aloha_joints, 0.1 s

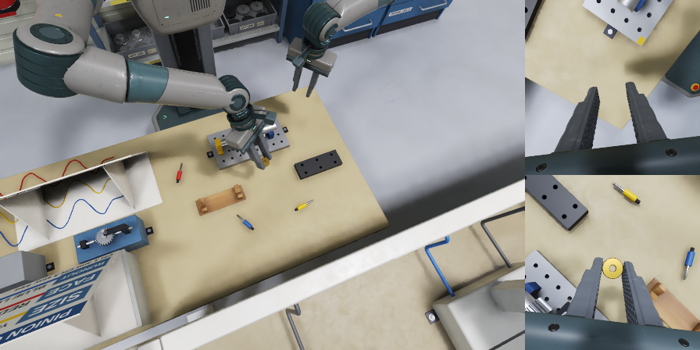R joints 111 13 -119 105 -99 48 -118, 632 48 123, 33 23 -91, 57 -82 0, 27. L joints 95 55 -90 131 -85 92 -154, 458 256 148, 0 0 -100, -77 -64 0, 36. Torso joints 658. Camera 960 -148 942, -32 20 -93, 40 92 6
[1.658, 0.963, -1.565, 2.286, -1.485, 1.600, -2.695, 0.28, 1.938, 0.229, -2.085, 1.834, -1.722, 0.841, -2.062, 0.21, 0.658]

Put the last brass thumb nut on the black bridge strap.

[1.658, 0.963, -1.565, 2.286, -1.486, 1.600, -2.694, 0.28, 1.953, 0.275, -2.070, 1.971, -1.740, 0.801, -2.188, 0.13, 0.658]
